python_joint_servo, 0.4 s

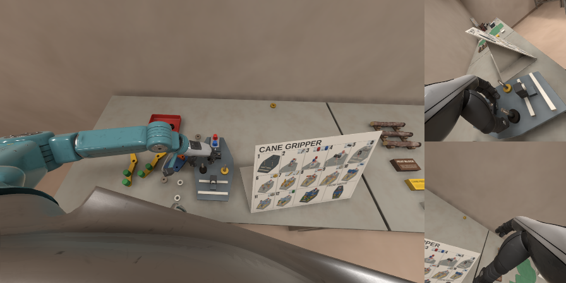R joints 94 70 -44 112 82 -103 36, 426 -363 1298, 0 0 -100, 100 0 0, 96, tips 15 -12 123, 21 106 124, 4 106 125. L joints 36 52 -68 122 43 -49 10, 347 122 881, 0 0 -100, -54 84 0, 44, tips 15 -17 124, 24 -76 125, 7 -77 126. Torso joints 384. Base. Head 15 57. Camera 111 18 1426, 52 14 -84, 26 -97 0
right.servo_j([1.632, 1.215, -0.775, 1.955, 1.433, -1.806, 0.636])
right.gripper.move(0.096)
right.move_thumb(0.015, -0.012, 0.123)
right.move_index(0.021, 0.106, 0.124)
right.move_middle(0.004, 0.106, 0.125)
left.servo_j([0.636, 0.900, -1.179, 2.132, 0.744, -0.861, 0.169])
left.gripper.move(0.044)
left.move_thumb(0.015, -0.017, 0.124)
left.move_index(0.024, -0.076, 0.125)
left.move_middle(0.007, -0.077, 0.126)
torso.move(0.384)
base.move(0.000, 0.000, 0.000)
head.move(0.264, 1.001)

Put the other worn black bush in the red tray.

left.servo_j([0.566, 0.843, -1.215, 1.976, 0.685, -0.737, 0.112])
left.move_thumb(0.015, -0.016, 0.124)
left.move_index(0.024, -0.075, 0.125)
head.move(0.262, 1.000)
